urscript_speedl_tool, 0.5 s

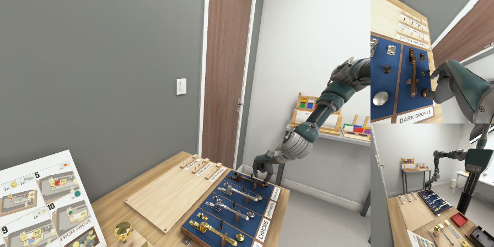R 334 440 624, 0 100 0, -39 0 92, 18, tips 14 23 123, 16 70 126, 6 43 73, -10 40 63, -21 39 58. Base. Camera 484, 0 30 95, 100 -1 0

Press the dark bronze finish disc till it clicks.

speedl(in_tool([-0.002, 0.000, 0.017, 0.00, 0.00, 0.00]), a=5)
rq_move(206)
set_thumb([0.002, 0.000, 0.003])
set_index([0.000, 0.000, 0.000])
set_middle([0.000, 0.000, 0.000])
set_ring([0.000, 0.000, 0.004])
set_little([0.000, 0.000, 0.000])
set_base([0.000, 0.000, 0.000])
